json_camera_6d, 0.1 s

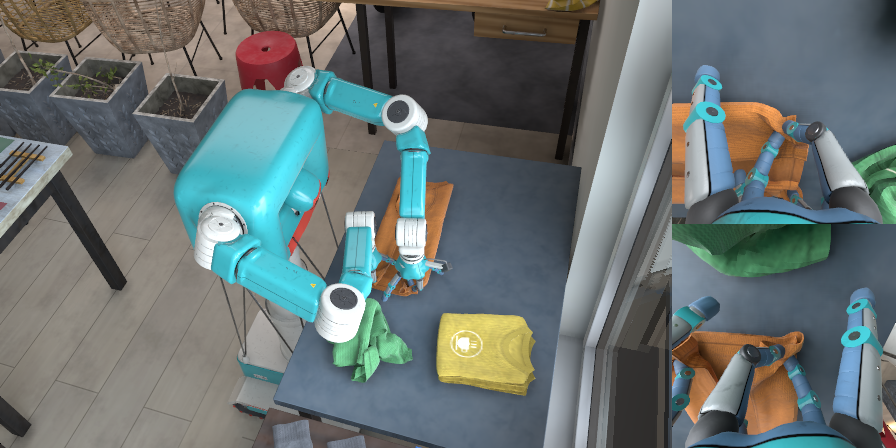R 85 143 1684, 12 66 74, -44 -64 63, 0, tips 0 -7 122, 86 0 117, 0 6 124, -87 0 116. L 202 161 1651, 11 66 74, 43 64 -64, 1, tips 0 7 123, 84 0 118, 0 -7 123, -84 0 118. Base. Camera 1369, -12 -66 -74
{"right": {"position": [0.085, 0.143, 1.684], "rotation": [-0.889, 0.405, -0.214, -0.442, -0.636, 0.633], "gripper": 0.000, "thumb": [0.000, -0.007, 0.122], "index": [0.086, 0.000, 0.117], "middle": [0.000, 0.006, 0.124], "ring": [-0.087, 0.000, 0.116]}, "left": {"position": [0.202, 0.161, 1.651], "rotation": [0.898, -0.386, 0.212, 0.427, 0.642, -0.637], "gripper": 0.001, "thumb": [0.000, 0.007, 0.123], "index": [0.084, 0.000, 0.118], "middle": [0.000, -0.007, 0.123], "ring": [-0.084, 0.000, 0.118]}, "base": [0.000, 0.000, 0.000]}

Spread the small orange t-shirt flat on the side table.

{"right": {"position": [0.082, 0.137, 1.672], "rotation": [-0.890, 0.401, -0.218, -0.441, -0.632, 0.637], "gripper": 0.000, "thumb": [0.000, 0.022, 0.097], "index": [0.084, 0.000, 0.118], "middle": [0.000, -0.035, 0.079], "ring": [-0.082, 0.000, 0.119]}, "left": {"position": [0.201, 0.155, 1.638], "rotation": [0.897, -0.387, 0.213, 0.428, 0.641, -0.637], "gripper": 0.000, "thumb": [0.000, -0.023, 0.096], "index": [0.080, 0.000, 0.120], "middle": [0.000, 0.032, 0.081], "ring": [-0.078, 0.000, 0.121]}, "base": [0.000, 0.000, 0.000]}
